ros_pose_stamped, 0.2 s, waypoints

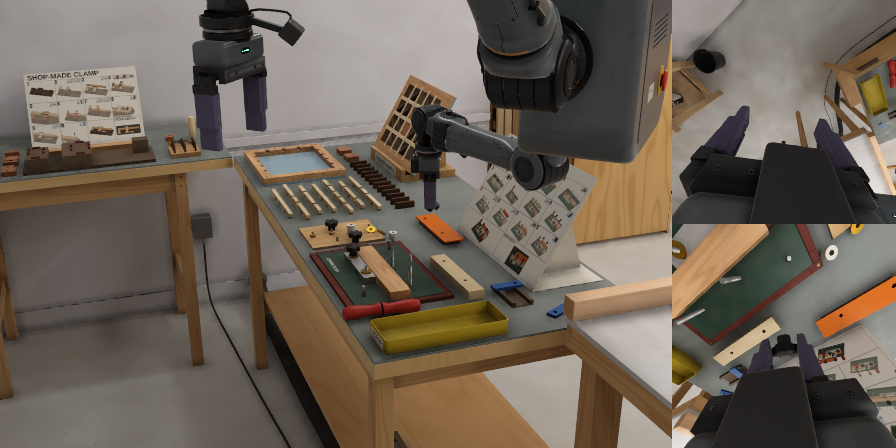R 472 -502 160, -3 -2 -100, 36 -93 1, 37. L 371 466 593, 0 0 -100, 0 -100 0, 94. Base. Camera -260 1364 883, 44 -82 -36, -89 -46 -2
right_pose: {position: {x: 0.4716, y: -0.5016, z: 0.1605}, orientation: {x: 0.983, y: 0.184, z: -0.016, w: 0.007}}
right_gripper: {position: 0.0365}
left_pose: {position: {x: 0.3708, y: 0.4659, z: 0.5930}, orientation: {x: 1.000, y: 0.000, z: 0.000, w: 0.000}}
left_gripper: {position: 0.0940}
base: {forward: 0.0000, left: 0.0000, turn_left: 0.000}

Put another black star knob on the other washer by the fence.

right_pose: {position: {x: 0.4787, y: -0.4825, z: 0.1563}, orientation: {x: 0.966, y: 0.254, z: -0.048, w: 0.016}}
right_gripper: {position: 0.0265}
left_pose: {position: {x: 0.3709, y: 0.4660, z: 0.5934}, orientation: {x: 1.000, y: 0.000, z: 0.000, w: 0.000}}
base: {forward: 0.0001, left: -0.0001, turn_left: 0.000}
